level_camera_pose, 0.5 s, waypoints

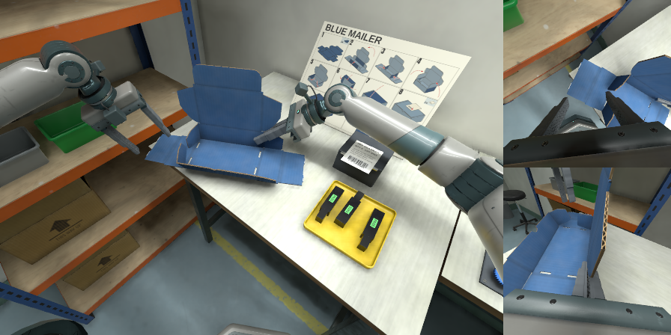R 24 490 555, -78 62 13, 20 4 98, 2. L -287 450 503, 26 94 22, 87 -32 37, 91. Base. Head 9 48. Camera 527, 0 75 66, 100 0 0
R506623389422562513520504598002 L428613376526594522587468537091 B500500500 E500500

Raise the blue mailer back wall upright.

R508623389421562505509504599000 L422619369521598506539486591098 E500501
